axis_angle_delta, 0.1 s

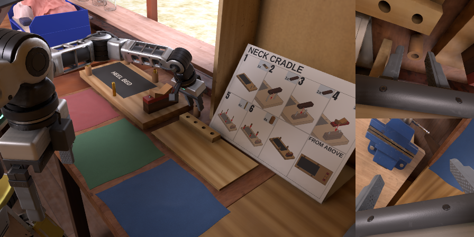R 302 -159 1156, 0 0 -100, 0 100 0, 110. L 515 452 940, 26 31 -91, -76 65 0, 36. Base. Camera 520 -501 1517, -6 83 -56, 100 8 1

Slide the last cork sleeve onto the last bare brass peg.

right position: 0.0 0.0 0.0
left position: 0.6 0.9 -2.3; rotation: 0.09 -0.75 -0.66 0.4
base: 0.0 0.0 0.0
